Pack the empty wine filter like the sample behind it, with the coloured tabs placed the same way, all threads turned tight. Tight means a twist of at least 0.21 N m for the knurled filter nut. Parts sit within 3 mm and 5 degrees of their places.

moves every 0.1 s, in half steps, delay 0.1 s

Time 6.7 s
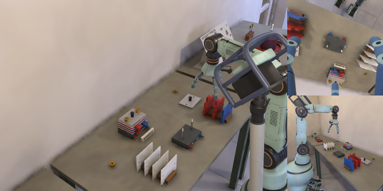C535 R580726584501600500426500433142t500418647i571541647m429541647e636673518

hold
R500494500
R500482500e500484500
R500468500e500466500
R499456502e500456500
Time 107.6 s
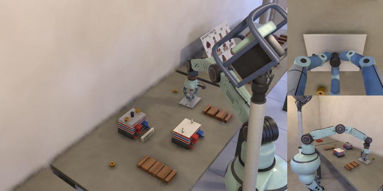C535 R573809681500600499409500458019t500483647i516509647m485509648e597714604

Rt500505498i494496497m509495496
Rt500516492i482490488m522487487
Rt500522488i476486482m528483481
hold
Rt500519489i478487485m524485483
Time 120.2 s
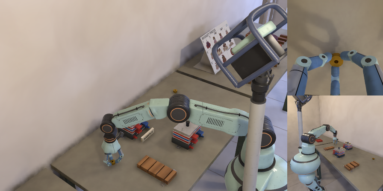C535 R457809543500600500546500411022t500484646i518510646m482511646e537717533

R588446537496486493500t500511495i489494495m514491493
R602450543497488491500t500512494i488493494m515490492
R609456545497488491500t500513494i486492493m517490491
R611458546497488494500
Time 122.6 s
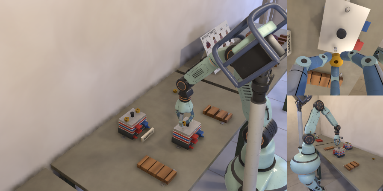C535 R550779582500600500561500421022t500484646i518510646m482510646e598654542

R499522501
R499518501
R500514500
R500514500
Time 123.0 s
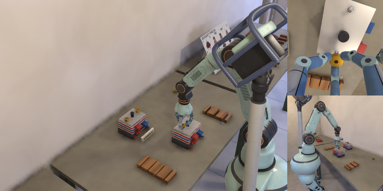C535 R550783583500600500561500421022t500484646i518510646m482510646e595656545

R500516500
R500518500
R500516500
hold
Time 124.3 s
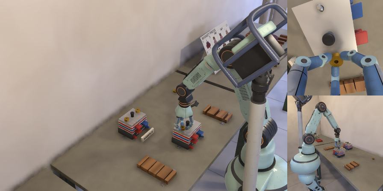C535 R550787583500600500501500400022t500484646i518510646m482511646e593657547

R504496499497612500500
R504496499497610500500
R503496497500610500500
R503496497500610500500
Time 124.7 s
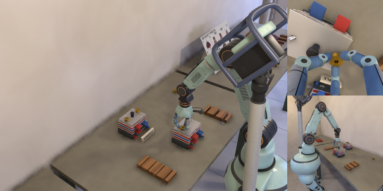C535 R551787582500600500426500432022t500484646i518510646m482511646e594657546

R503496497500612500500
R501496496499612501500
R501496496499610501500
R501496496499610501500
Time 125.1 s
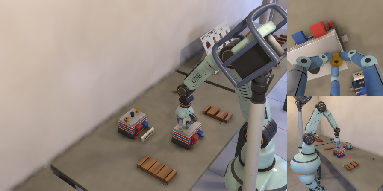C535 R551787582500600500402500520022t500485646i518510646m482511646e594657546

R500496497499610501500
R500496497499610501500
R500496497500610500500
R499496499500610500500t499512495i485494493m516487491
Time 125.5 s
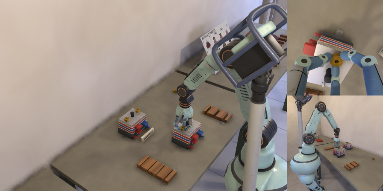C535 R551787581500600500440500580022t500485646i518510646m483511646e594657546

R499496499499610501500
R499498499499612501500
R499496499499610501500
R497496500499612501500
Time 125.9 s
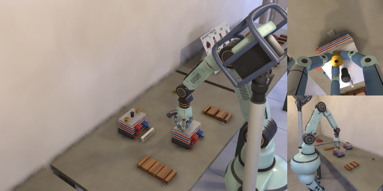C535 R550787581500600500518500598022t500485647i518510646m483511646e594657546

R499496501499610501500
R499496501500610500500
R499496501500612500500
R501496501500612500500
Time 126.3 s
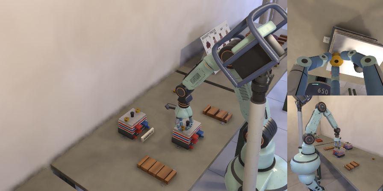C535 R549787582500600500585500553022t500484647i518510646m482511646e593657546

R501496501500612500500
R501496501500610500500
R501496501500602500500
R501496501500566500500t499512494i485496492m516487490
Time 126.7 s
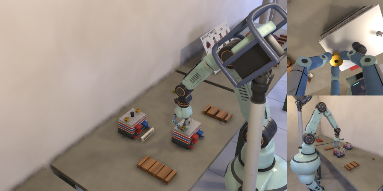C535 R549787582501600500594499465022t500484647i518509646m483511647e593657546

hold
hold
Rt499513494m515488491
Rt499510496i489496495m512491494
R503494497500498500500t500503498i496499498m504497498
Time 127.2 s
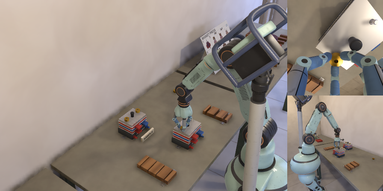C535 R550787582501600500589500455022t500484647i518510646m482510647e593658547

R504492496500488500500t500499500i501500500m499500500
R504492496500450500500t500497500i503502500m498502500
R503494497500412500500t500497500i504503500m496503500
R501498499500394500500t500498499i503502500m497502500
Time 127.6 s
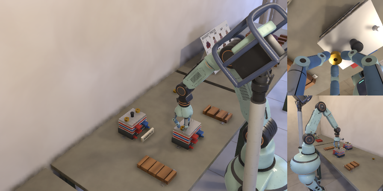C535 R550786582500600500600500490029t500479648i520511646m480511647e594657546

R500500500500390500500i499500500m499500500
R500500500500390500500t500497499i498499500
R501500499501392499500i499499501m501500500
R501500499501390499500t500498500
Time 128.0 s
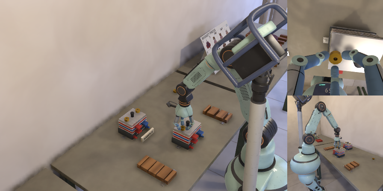C535 R550786582500600500575500566031t500477646i520512646m478512647e594657545

R500500500500390500500
R500500500500390500500
R500500500500390500500i500501500
R500500500500392500500
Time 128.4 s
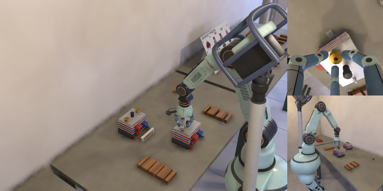C535 R550786582500600500511500599032t500476647i521511647m479512647e594657545

R500500500500390500500
R503500500501390499500
R503500500501390499500
R500500500500390500500
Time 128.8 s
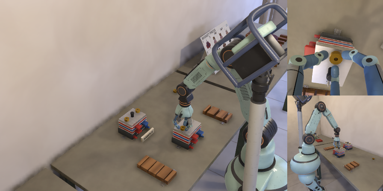C535 R551786582500600500427500568032t500476647i520512647m479512647e595657545

R499500501500390500500
R500500503500390500500
R501500501501392499500
R500500500501390499500
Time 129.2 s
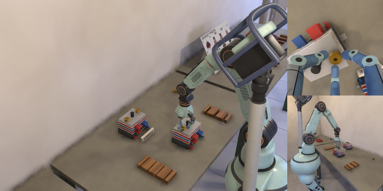C535 R551786582500600500400500503032t500476647i520512647m479512647e595657546

R500500500500390500500
R499500501500390500500
R499500501501390499500
R500500500501390499500
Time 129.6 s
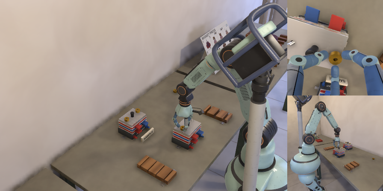C535 R550786582500600500438500421032t500476647i520512647m479512647e594657546

R500500500500390500500
R499500501500390500500
R499502501501390501500
R499502499501390501500
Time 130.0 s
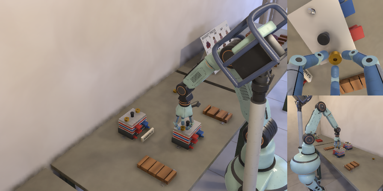C535 R550786582500600500516500401032t500476647i520512647m479512647e594657546

R499502499501398499500
R500502500501434499500
R500500500500476500500
hold
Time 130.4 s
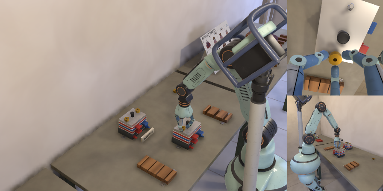C535 R550786582500600500561500421032t500476647i520512647m479512647e594657546

hold
R500500500500504500500t500505500i495497500m505497500
R500500500500514500500
R501500501500554500500t500505500i495497500m505497500
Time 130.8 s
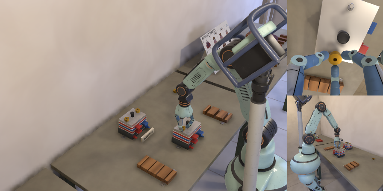C535 R550786582500600500558500418026t500479647i518511647m482510647e594657546

R501500501499596501500t500501499i498499499m501499499
R500500500499614501500t500504498i494497497m505496497
R500502500500618500500t500507497i489496495m510493495
R500500500500620500500t500508497i487495494m512492494
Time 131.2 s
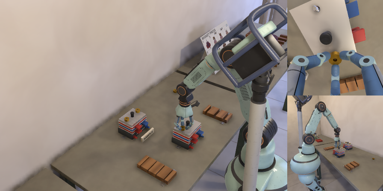C535 R550786582500600500482500402022t500481646i517508647m483511647e594657546

R500500500499618501500
R501500501499620501500i487496494m511492494
R501500501497618500500t500503499i490498496m507494496
R500500500499618499500t500502499i491499496
